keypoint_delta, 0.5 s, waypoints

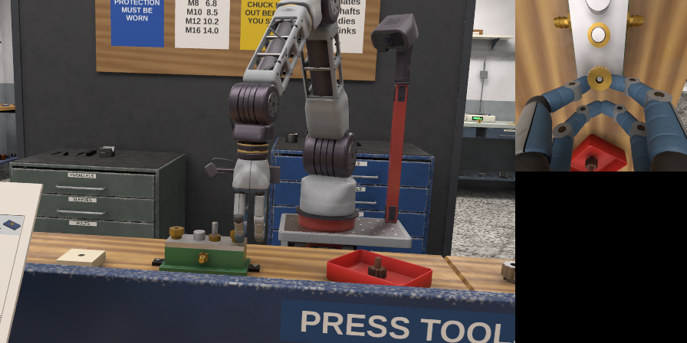R -4 290 985, 0 100 0, 8 0 100, 18, tips 18 -18 145, 18 16 145, -18 4 145, -18 -4 145. Camera 363, 1 17 99, 100 -3 0

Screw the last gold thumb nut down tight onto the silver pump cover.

R502500500500500517498500482t500534480i498452464m500456460r500544460
